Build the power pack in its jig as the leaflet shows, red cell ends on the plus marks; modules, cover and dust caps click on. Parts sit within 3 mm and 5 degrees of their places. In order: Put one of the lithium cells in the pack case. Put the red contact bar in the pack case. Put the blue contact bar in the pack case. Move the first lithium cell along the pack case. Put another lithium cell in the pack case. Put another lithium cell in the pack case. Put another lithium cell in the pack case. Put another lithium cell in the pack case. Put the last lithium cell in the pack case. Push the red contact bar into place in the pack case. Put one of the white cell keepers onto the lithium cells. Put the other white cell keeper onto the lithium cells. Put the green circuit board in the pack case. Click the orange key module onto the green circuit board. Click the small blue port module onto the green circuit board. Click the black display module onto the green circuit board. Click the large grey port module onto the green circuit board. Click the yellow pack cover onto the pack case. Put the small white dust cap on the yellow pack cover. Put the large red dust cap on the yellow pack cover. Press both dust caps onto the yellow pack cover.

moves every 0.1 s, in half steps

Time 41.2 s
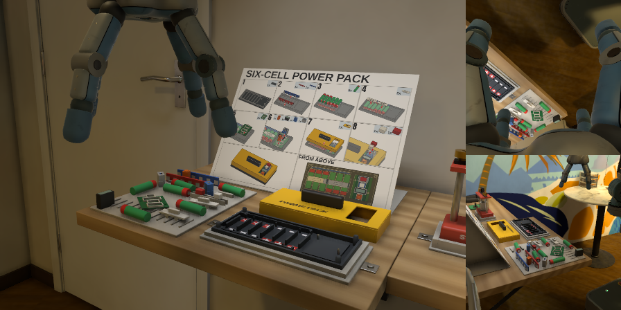C514 R478514356500600500412500548160t500407658i593500658m500593658r407500658e423458313

hold
B504500503
B515500512
B530501524
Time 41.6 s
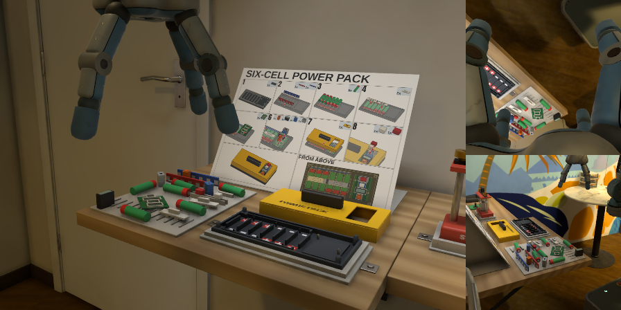C514 R479514362500600500411500546160t500407658i593500658m500593658r407500658e424458316

B542501534
B551502540
R499498502 B557502545
R499500504 B558503546
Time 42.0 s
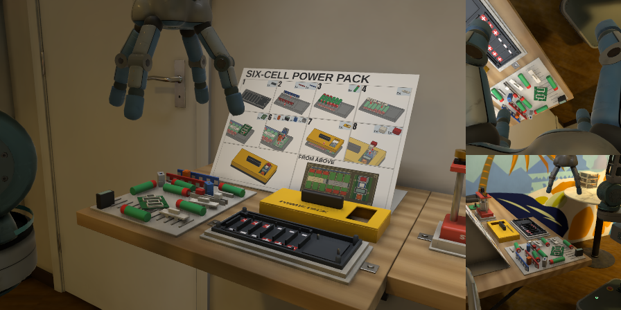C514 R479514395500600500406500534160t500407658i593500658m500593658r407500658e431458341

B555502542
B548502536
B537501527
B523501518
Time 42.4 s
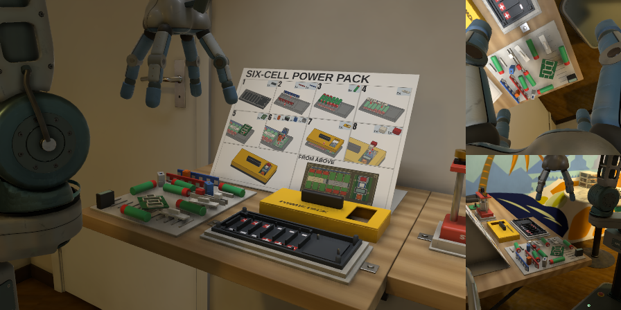C514 R476514422500600500403500524160t500407658i593500658m500593658r407500658e434458365

R502498494 B509500506
hold
hold
hold
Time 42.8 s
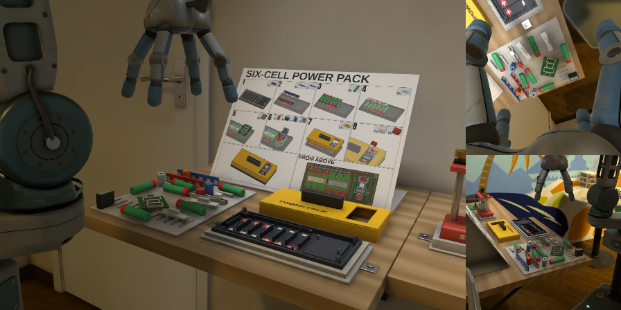C514 R477514423500600500403500524160t500407658i593500658m500593658r407500658e434458368

hold
hold
R502502509500516500500t500507500i493500500m500493500r507500500
R502502520500536500500t500512500i488500500m500488500r512500500e482500524
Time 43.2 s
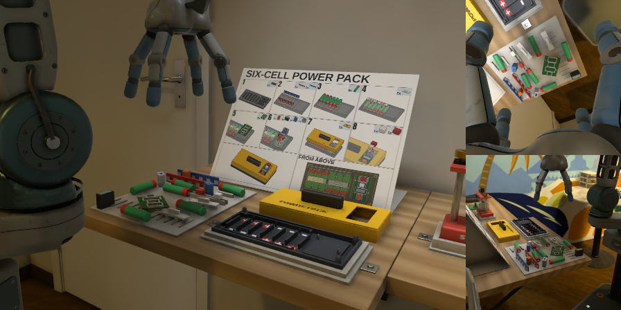C514 R477514423500600500404500528160t500409658i592500658m500591658r409500658e434458368

R503504530500556500500t500511500i489500500m500489500r511500500e474500538
R502504534500564500500t500511499i489500499m500490499r510500499e480500540
R502498521500544500500t500511500i489500500m500489500r511500500
Rt500511500i489500500m500489500r511500500
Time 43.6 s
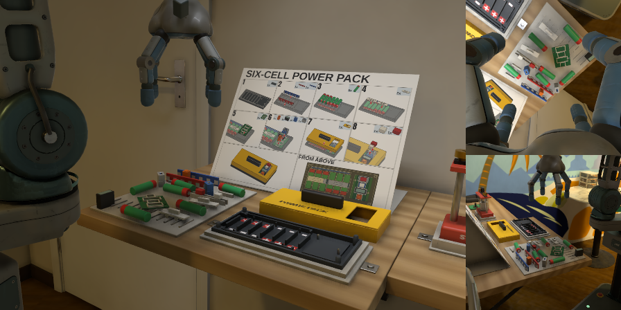C514 R477516429500600500421500562132t500425657i576500658m500577658r423500658e431458375

R500496500501502498500t500512500i489500500m500489500r511500500
Rt500511500i489500500m500489500r511500500
Rt500512500i489500500m500489500r511500500
R500498500500500500500t500512500i489500500m500489500r511500500
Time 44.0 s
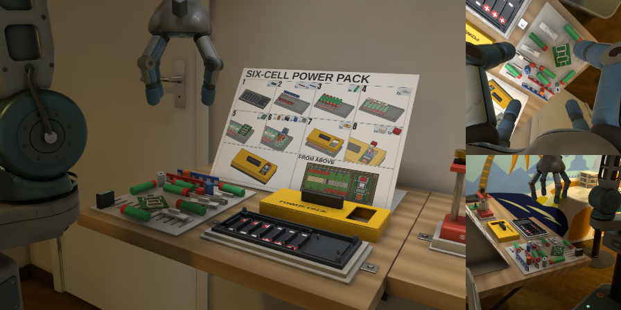C514 R477515429500600500422500562101t500442658i561500658m500562658r438500658e431458375

R500500500500502500500t500512500i489500500m500489500r511500500
R501502504500508500500t500512500i488500500m500488500r512500500
R503502509500518500500t500512500i488500500m500488500r512500500
R504504516500528500500t500511500i488500500m500488500r512500500
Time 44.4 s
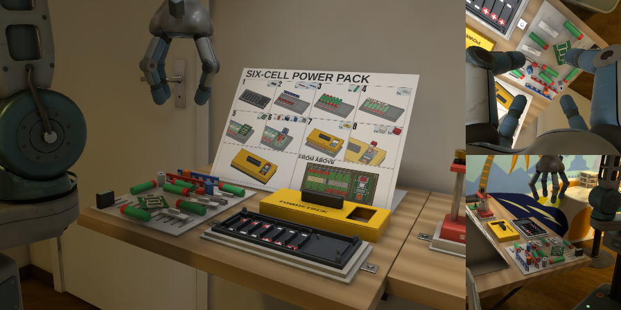C514 R478516430500600500426500568075t500456658i549500658m500550658r450500658e431458376

R504506520500538500500t500506500i488500500m500488500r512500500
R505508525500548500500t500503500i494500500m500494500r506500500e511500520
R506510529500556500500t500502499i497500499m500497499r503500499e514500523
R509512534500562500500t500501500i498500500m500498500r502500500e512500529
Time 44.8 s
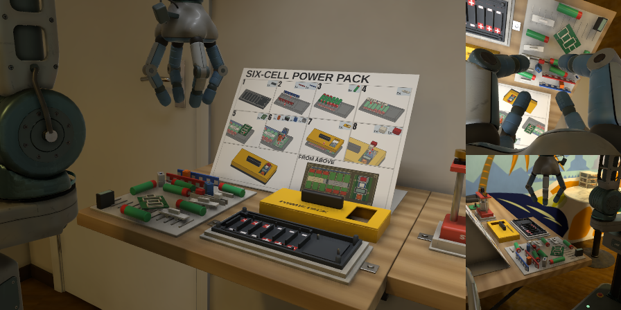C514 R479518436500600500458500591058t500463657i539500657m500540658r460500657e432458380

R507514538500568500500m500498500r502500500e511500533
R507514540500574500500i499500500e510500535
R507516540500578500500e510502535
R506518542500580500500e510504535
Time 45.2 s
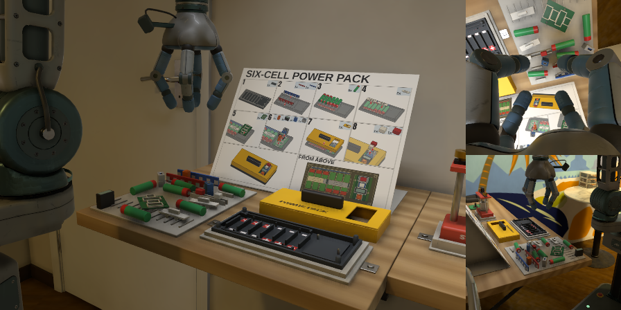C514 R480520444500600500505500600056t500463658i538500658m500538658r462500658e435458388

R506520542500582500500e510504536
R506520542501580498500e508506536
R504522541501578498500e509506534
R503522539502574499500e507506531
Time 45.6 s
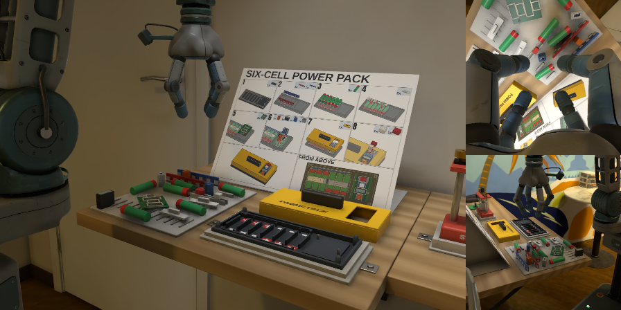C514 R481525453500600499560501580056t500463658i538500658m500538658r462500658e437459396

R504520535502570501500e506506529
R503518532500564500500e506506527
R502516528500556500500e506506523
R501514523501548498500e503506518
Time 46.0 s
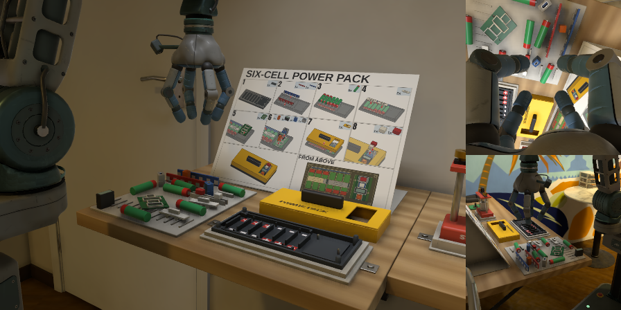C514 R482529460500600499592500540056t500463658i538500658m500538658r462500658e439461402

R501512519501538498500
R500510515502528501500
R500506508502518501500
R499502502500510500500
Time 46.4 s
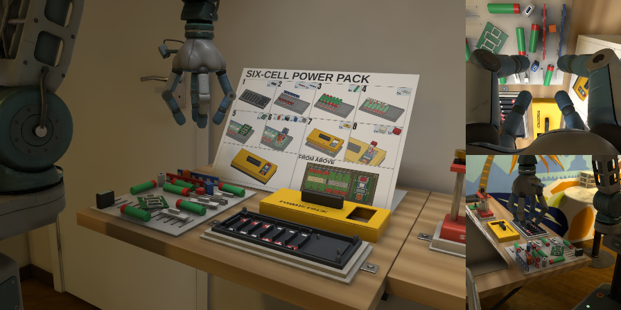C514 R482531463500600500598500522056t500463658i538500658m500538658r462500658e439462405

R499500502
hold
hold
hold
R495490503499512498500
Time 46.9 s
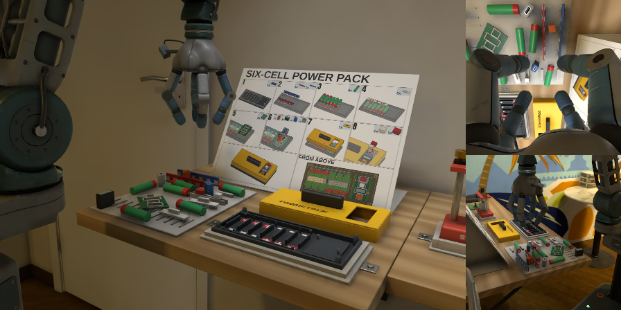C514 R482531463500600500598500521056t500463658i538500658m500538658r462500658e439462405

R493480504497528495500t500506500i494500500m500494500r506500500
R487482509495546494500t500503499i496500499m500495499r505500499
R486490510492558493500t500512495i481500493m500481493r519500493
R486498512492556493500t500505500i495500500m500495500r505500500
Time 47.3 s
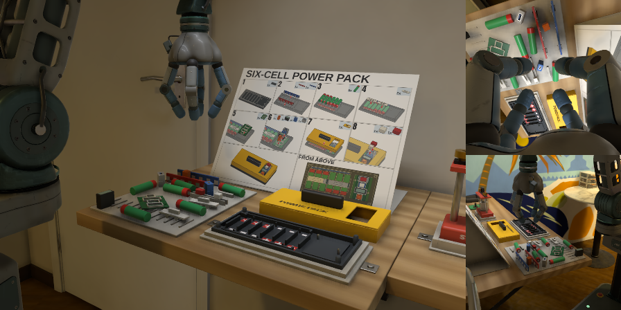C514 R480527464503600496599497490042t500469656i531500656m500530656r470500656e436462410

R483502507493540496500t500501502m500499502r501500502e489520557
Rt500500502i502500503m500501503r499500503e493514538
R496506501m500500501r500500501
R499506498499500498500t500512495i483500493m500482492r518500492
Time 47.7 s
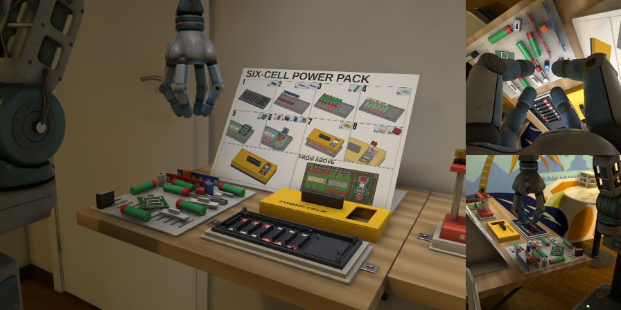C514 R478527465503600493596495473037t500471657i528500657m500528657r472500657e435465417

Rt500502499i498500499m500497499r503500499
Rt500508497i487500494m500486494r514500494
Rt500496502i504500502m500504502r496500502
R501504498500504500500t500497501i502500501m500503501r497500501
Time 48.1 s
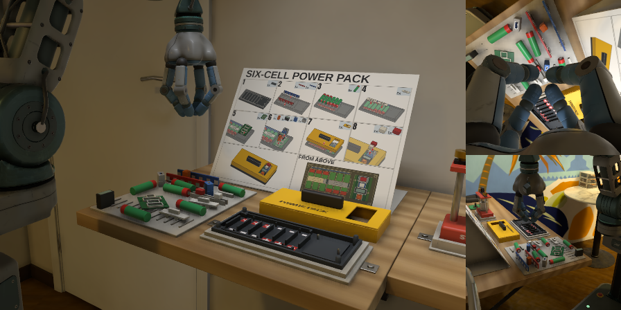C514 R478528465504600493596494473018t500479654i518500653m500516653r484500653e434465417

R495512494500516500500t500485504i516500505m500517505r483500505e490490476
R489522488500532500500t500471503i531500504m500532504r468500504
R481530480502550501500t500466501i538500502m500539502r461500502
R475538478502566501500
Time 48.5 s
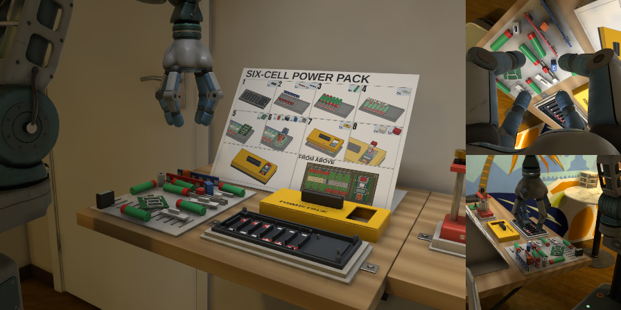C514 R476532463503600491588494452077t500449659i546500659m500546659r454500659e431463413

R472546475502576501500
R471550472502580501500
R473554473500578500500
R477554474496574501500
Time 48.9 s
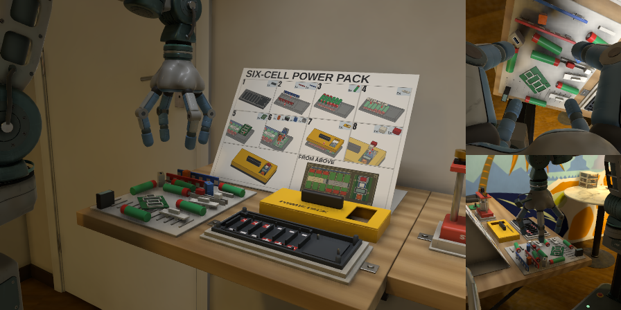C514 R470543457498600492548494413103t500439658i561500658m500561658r439500658e425461410

R482554482492564506500
R485552487489552509500
R490546491487540509500
R494534494489528507500
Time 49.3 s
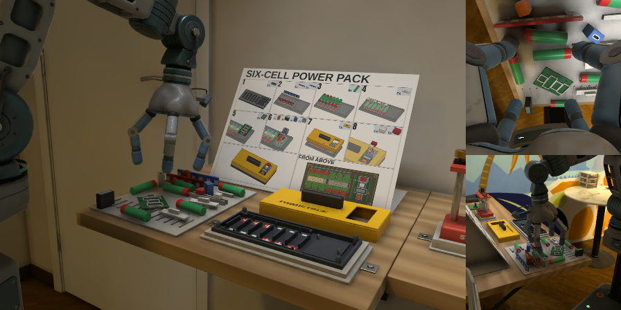C514 R467554454488598486511487401104t500439658i561500658m500561658r439500658e427464414

R499518498494514505500
hold
hold
R500502500
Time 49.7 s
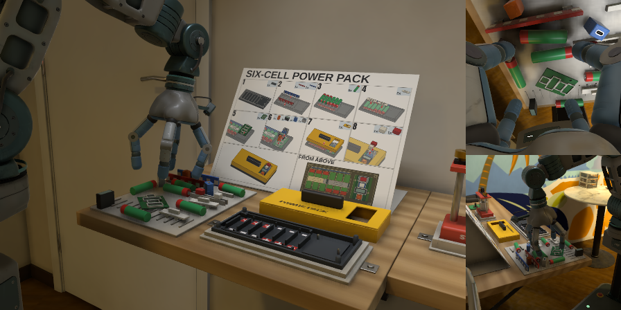C514 R466556453486598485505485401104t500439658i561500658m500561658r439500658e429465416

R500518500500498500500
R501534498
R500538500500498500500
R500530500
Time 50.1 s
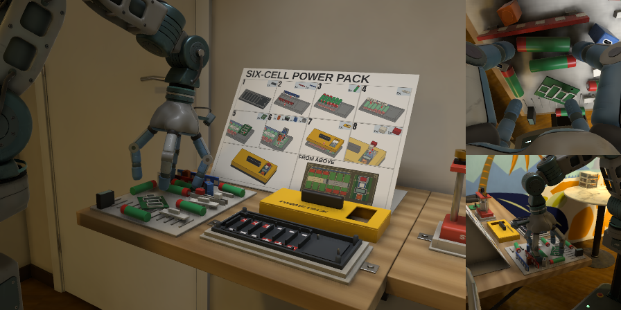C514 R466563453486598484506485401104t500439658i561500658m500561658r439500658e431466417

R502518501t500503500i494500500m500494500r506500500
R503506503t500504500i496500500m500495500r505500500
Rt500500499i499500500m500499500r501500500
R501500502t500504500i495500500m500495500r505500500
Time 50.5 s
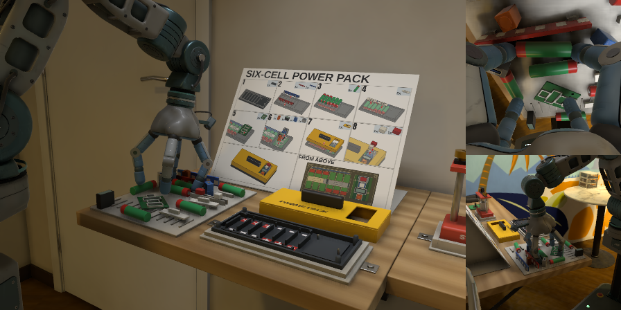C514 R467564454486598484506485401097t500441658i558500658m500558658r442500658e432467418

Rt500507499i489500499m500490499r510500499
Rt500509499i486500498m500487498r513500498
hold
Rt500511499i485500498m500491499r509500499
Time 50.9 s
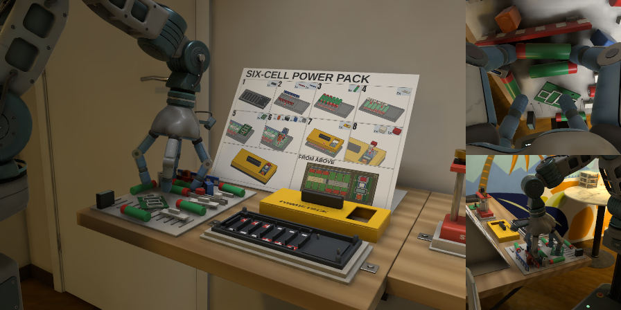C514 R467564454486598484506485401082t500444657i555500657m500545656r455500656e432467418

R502500501
hold
hold
R500480500t500507500i489500499m500504501r496500501
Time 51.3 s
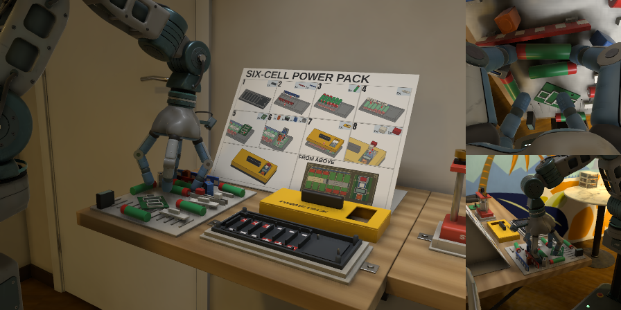C514 R467564454486598484506485401077t500444657i555500657m500541656r459500656e432467419

R503462497500498500500t500506500i491500499m500506501r494500501
R521456479500488500500t500505500i493500500m500507501r493500501
R544460459500476500500t500507499i490500499m500503500r497500500
R567476437500466500500t500509499i486500498m500496499r504500499
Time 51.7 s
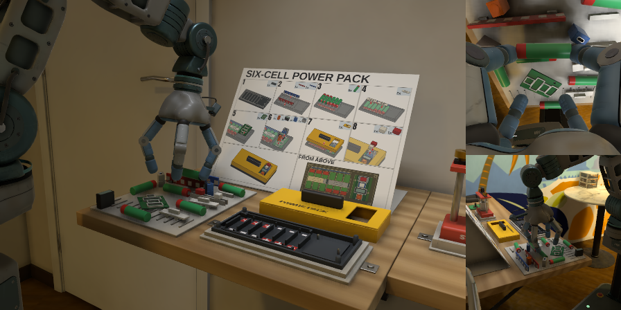C514 R473555448488598483518486403083t500444657i556500658m500547657r453500657e432465415

R580492424500458500500t500510499i484500498m500494499r506500499
R585500419500456500500
R585500419499456502500
R585500419500454500500t500508499i486500498m500501500r499500500
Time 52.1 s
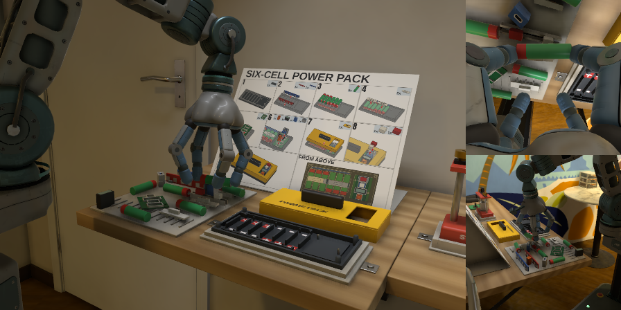C514 R489555433492598481545486412077t500445657i556500658m500541656r459500656e440464408

R585500419500454500500t500507499i488500498m500503500r497500500
R585500421500454500500t500506500i490500499m500505501r495500501
R585500421498454499500
R586500417498456499500t500508499i488501498m500500501r500500501
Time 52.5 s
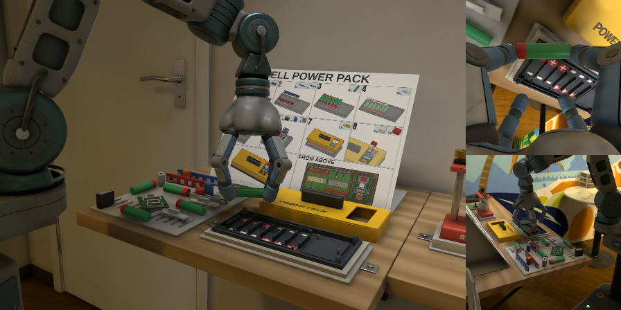C514 R508555416498598479572487431082t500444658i556500658m500545657r455500657e450464401

R586500417500456500500t500510499i485501498m500496499r504500499
R586500417500454500500i485501498m500495499r505500499
R585500421500454500500i485501498m500497499r503500499
R580500424500458500500t500508499i487501498m500501500r499500500
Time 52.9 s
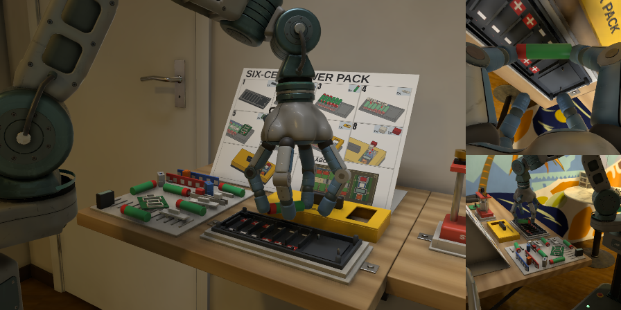C514 R528555397505598480592488462078t500445658i556500657m500542656r458500656e460465393

R574502428500460500500t500507499i489501499m500503500r497500500
R564504440501466498500t500506499i490501499m500505501r495500501
R551508451501474498500t500505499i491501499
R533516468501482498500t500508499i487501498m500499500r501500500
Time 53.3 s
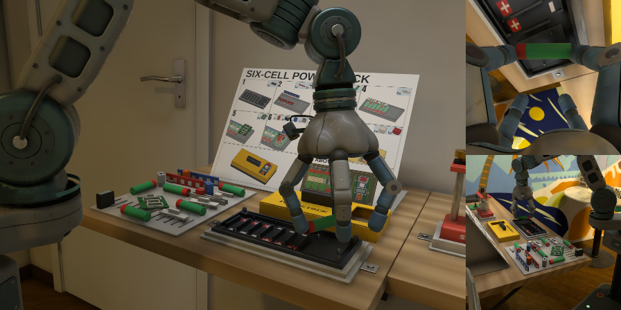C514 R540556386509598482598488482082t500444657i556500658m500546657r454500657e469467386

R518522482498490499500t500509499i485501498m500496499r504500499
R508514494498496499500t500510499i485501498m500495499r505500499
Ri485501498
R500498500501500498500t500509499i486501498m500499500r501500500
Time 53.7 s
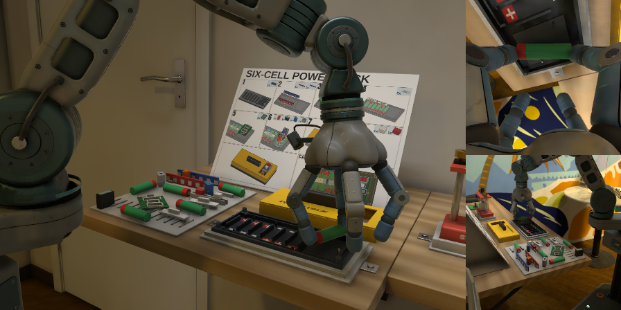C514 R543559383510598482598487487077t500445657i556500657m500541656r459500656e471468385

R498500499t500508499i487501498m500502500r498500500
Rt500507500i489501499m500503501r497500501
Rt500506500i490501499m500505501r495500501
R500506500i490501499m500503501r497500501
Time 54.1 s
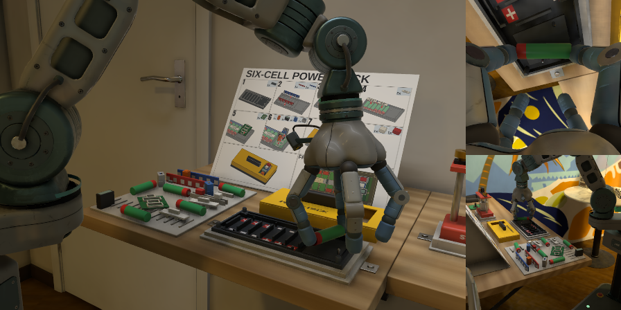C514 R543559383511598482598487487081t500444658i556500657m500544656r456500656e471468385

R500514500t500508499i488502499m500501500r499500500
R500516500t500510499i485502498m500496499r504500499
R500512500t500507499i489501499m500497499r503500499
R500506500t500502500i496500500m500499500r501500500
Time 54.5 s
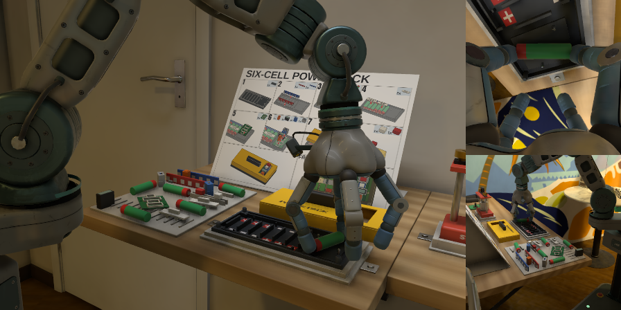C514 R543562383511598482598487487079t500444657i556500658m500543656r457500656e472469385

Rt500498500i501500500m500504501r496500501
Rt500498500i502500500m500505501r495500501
hold
Rm500502500r498500500
Rt500496500i504500500m500504500r496500500
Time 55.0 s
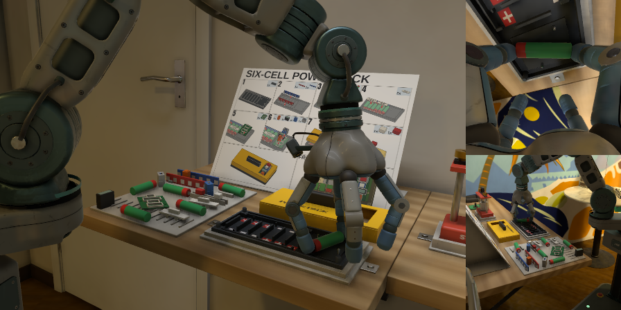C514 R543562383511598482598487487086t500442657i558500658m500548657r452500657e472469385

Rt500495500i505500500
Rt500495500
Rt500495500i506500500
R499502498500500500500t500495500i507500500
Rt500494500
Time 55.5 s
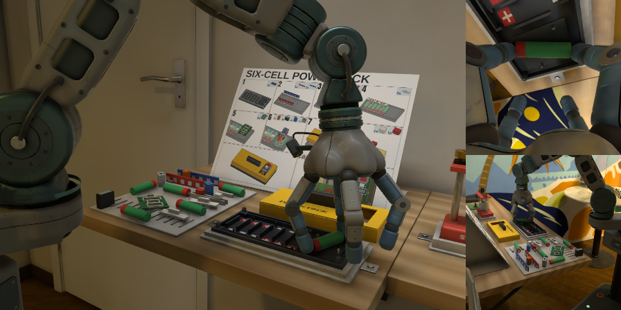C514 R543562383511598482598487487090t500441657i558500658m500551657r450500657e472469385

Ri508500500
R500502500500500500500t500493500i509500500
hold
Rt500493500i510500500
Rt500490500i514500499m500509500r491500500
R501502498t500489500i515500499m500510500r490500500
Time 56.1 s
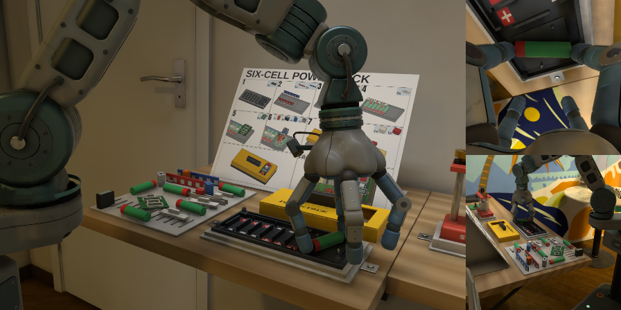C514 R543562383511598483598487486096t500439658i558500657m500555657r445500657e472469384

Rt500487500i518500499m500510501r490500501
R499502498t500486499i520500499m500506501r494500501
R499502496t500484498i523500498m500506500r494500500
Rt500483498i525500498
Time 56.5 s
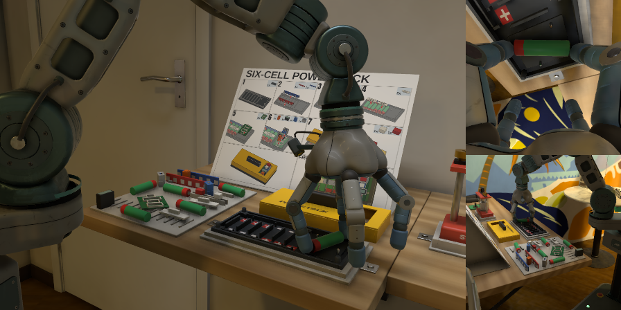C514 R543562383511598483598486486107t500437658i558500657m500563658r437500658e472468384

Rt500482498i527500497
Ri529500497m500501500r499500500
Rt500482497i531500496
R498502501t500497499i514500499
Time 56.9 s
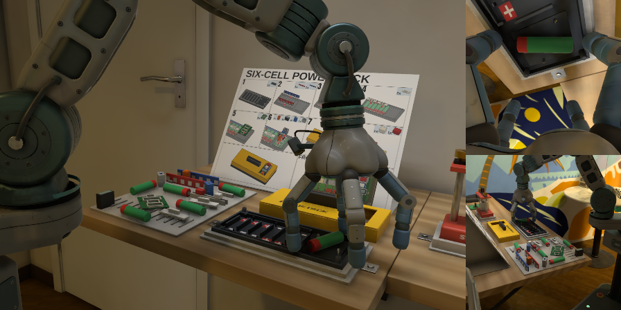C514 R543562382511598483598487486125t500420656i581500656m500565657r435500657e472468384

R500494506t500507501i496500501
R499476504t500510502i484500502
R499464502t500508501i486500501
R500474500t500506500i494500500
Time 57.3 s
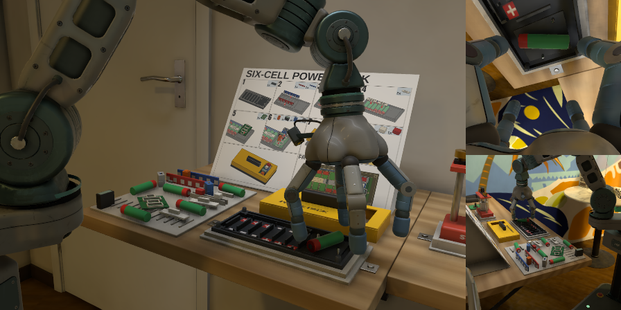C514 R543557383511598483598487487115t500431657i568500657m500565657r435500657e470468384

Rt500502500i498500500m500498500r502500500
R502500499t500505500i493500500m500493500r507500500
Rt500503500i498500500m500501500r499500500
R500498500m500502500r498500500
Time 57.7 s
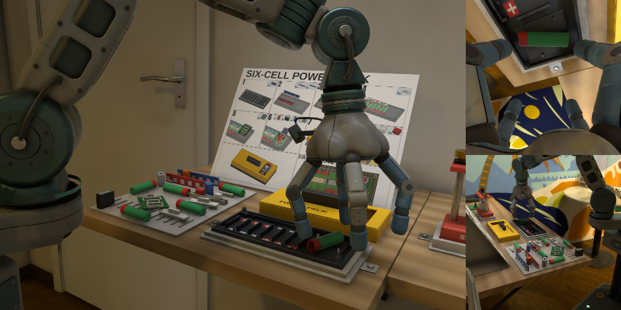C514 R543556383511598482598487487108t500435657i564500657m500563657r437500657e470468384

R490490512500498500500
R479482527502496501500t500507500i493500500m500493500r507500500
R463482547504494501500t500513500i487500500m500488500r512500500
R450488562503492503500t500513500i487500500m500488500r512500500
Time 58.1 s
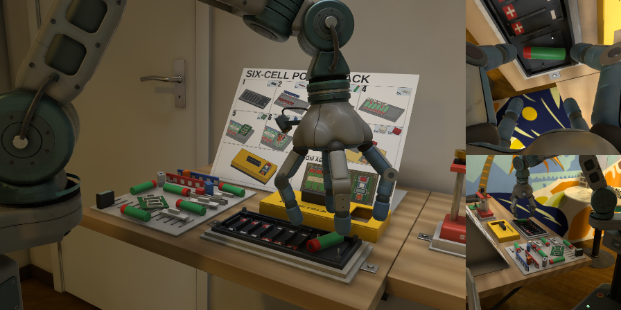C514 R538553390511598484599487490092t500445657i556500657m500556658r444500657e466466386

R441494576503490503500t500512500i488500500m500488500r512500500e461484518
R437498583505490504500t500512500i488500500m500488500r512500500
R435500585506490506500t500512500i488500500m500488500r512500500
R432500588506490506500t500512500i488500500m500488500r512500500
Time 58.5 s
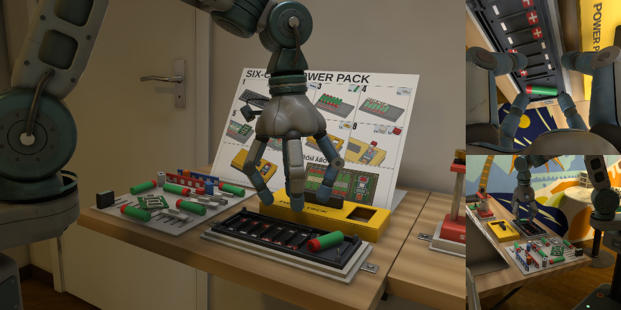C514 R524553408509599488599490497063t500460657i542500657m500542658r458500658e457463390

R433500588505488506500t500511500i488500500m500488500r512500500
R435498585505488504500t500511500i488500500m500488500r512500500
R435500585505488506500t500511500i488500500m500488500r512500500
R432500586506488506500t500512500i488500500m500487500r512500500
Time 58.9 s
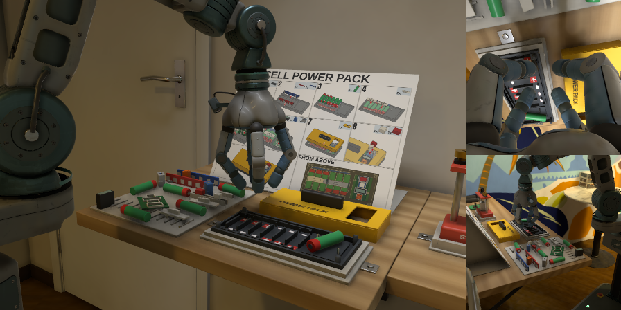C514 R511553424507599492600493504038t500473657i530500657m500530658r470500658e449461395

R434500587506490506500t500507500i488500500m500488500r512500500
R435500585505490506500t500505500i495500500m500494500r506500500
R434500587505488506500t500503500i495500500m500496500r505500500
R434500587505488506500t500506498i493500497m500492496r508500496
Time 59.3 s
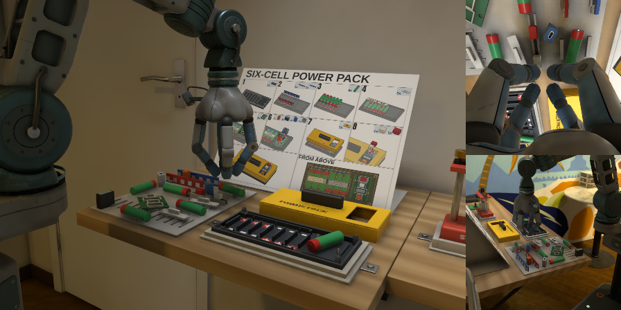C514 R495553445504600496599497513018t500482657i519500657m500519658r481500658e443461401

R438500581505488504500t500501500i499500500m500498500r502500500
R441504576505490504500t500502499i497500498m500496498r504500498
R451508567505492506500t500499500i499500500m500499500r501500500
R458514554503492505500t500498500i501500500m500502500r498500500
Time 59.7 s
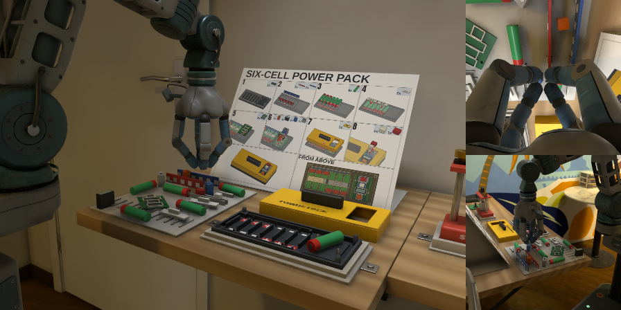C514 R483554460501600499598500520012t500483656i516500656m500515656r485500656e440463408

R472522537503494503500t500497501i504500501m500505501r495500501
R482526524t500497501
R493518510i503500501m500503501r497500501
Ri501500501
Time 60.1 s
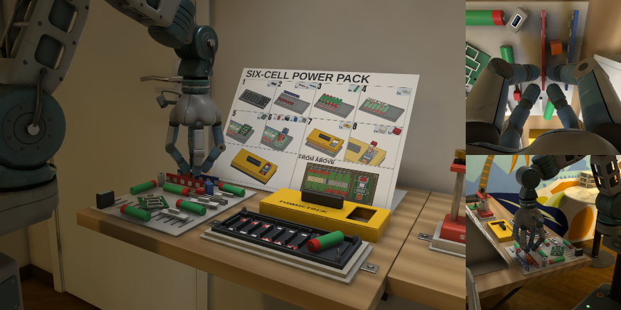C514 R480558464500600500598500522020t500480657i520500657m500520657r481500657e440464412

hold
hold
R501516498
R500532500
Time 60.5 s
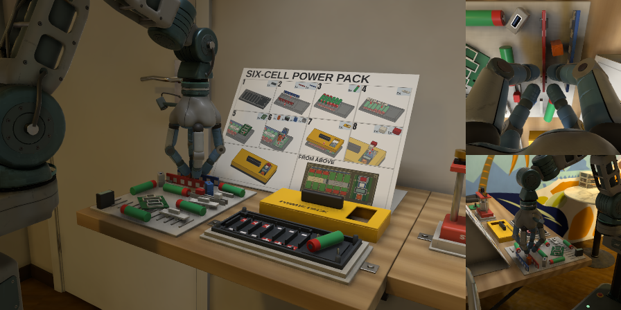C514 R480561464500600500598500522020t500480657i520500658m500520657r480500657e440464412

R500534500
R500526500
R501514498
hold
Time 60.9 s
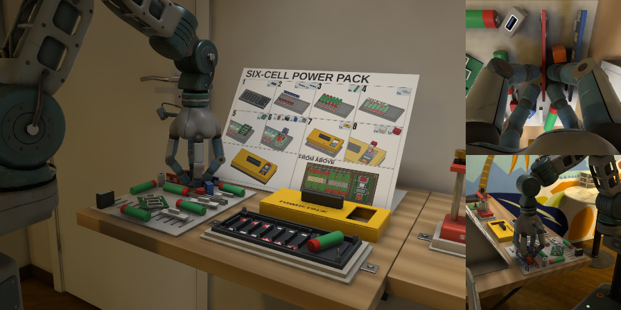C514 R480565464500600500598500522020t500480657i520500658m500520657r480500657e441465414

R500500500
Rt500505500i495500500m500495500r505500500
hold
Rt500505500i494500500m500495500r505500500
Rt500505500i494500500m500495500r505500500
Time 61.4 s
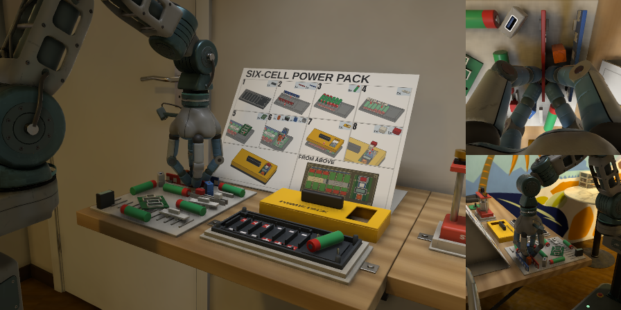C514 R480565464500600500598500522012t500485658i516500658m500516658r484500658e441465414

Rt500501500i499500500m500499500r505500500
Rt500503498i494500497m500495497r505500497
Rt500507496i488500493m500489494r510500494
Rt500510494i483500490m500484491r514500491
